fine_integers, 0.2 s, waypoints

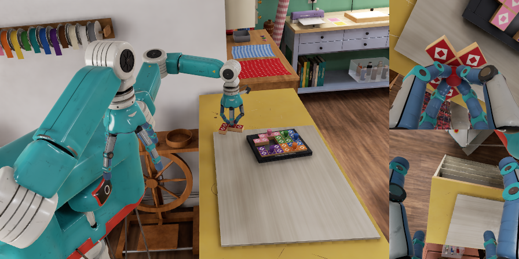R 288 31 375, 0 0 -100, 0 100 0, 126, tips 0 -73 123, 72 0 123, 0 72 123, -72 0 123. L 185 650 116, 0 0 -100, 90 43 0, 13, tips 0 13 123, 13 0 123, 0 -14 123, -13 0 123. Base. Camera 752 -352 770, -52 69 -51, 82 56 -9
28813,3146,37485,1,-31380,7,12610,0,-7255,12322,7236,0,12328,0,7237,12328,-7236,0,12328,18531,65047,11597,-16756,-26544,-7,1267,0,1253,12292,1325,0,12259,0,-1354,12281,-1286,0,12323,0,0,0

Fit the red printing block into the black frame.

28797,3141,37479,-2,-31379,9,12610,0,-7253,12323,7235,0,12329,0,7235,12329,-7235,0,12329,20314,65414,11607,-21061,-23275,-15,51,0,-181,11458,-752,0,10979,0,831,10990,1004,0,10928,2,1,-1
